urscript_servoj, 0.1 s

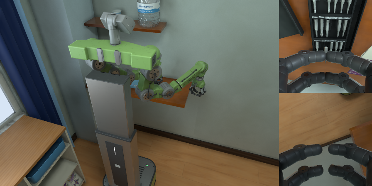R joints 45 -16 79 56 105 165 -10, 369 -486 1079, 0 0 -100, 34 94 0, 8, tips 18 -12 130, 18 12 130, -18 12 131, -18 -11 131. L joints -31 39 4 51 137 96 106, 641 -76 948, 34 7 -94, -21 98 0, 0, tips 18 7 130, 18 -7 130, -18 -6 130, -18 5 130. Torso joints 838. Base. Camera -962 -558 2093, 73 31 -61, 36 -93 -4
servoj([0.7862, -0.2819, 1.3771, 0.9725, 1.8324, 2.8763, -0.1780]) # right
rq_move(240) # right
set_thumb([0.018, -0.012, 0.130]) # right
set_index([0.018, 0.012, 0.130]) # right
set_middle([-0.018, 0.012, 0.131]) # right
set_ring([-0.018, -0.011, 0.131]) # right
servoj([-0.5484, 0.6860, 0.0717, 0.8934, 2.3974, 1.6687, 1.8423]) # left
rq_move(255) # left
set_thumb([0.018, 0.007, 0.130]) # left
set_index([0.018, -0.007, 0.130]) # left
set_middle([-0.018, -0.006, 0.130]) # left
set_ring([-0.018, 0.005, 0.130]) # left
set_torso([0.838])
set_base([0.000, 0.000, 0.0000])

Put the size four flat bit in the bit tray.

set_thumb([0.018, -0.011, 0.130]) # right
set_ring([-0.018, -0.012, 0.131]) # right
servoj([-0.5445, 0.6962, 0.0548, 0.8733, 2.4143, 1.6332, 1.8513]) # left
set_thumb([0.018, 0.002, 0.128]) # left
set_index([0.018, 0.001, 0.126]) # left
set_middle([-0.018, 0.001, 0.126]) # left
set_ring([-0.018, -0.002, 0.126]) # left
set_base([0.000, 0.000, -0.0002])
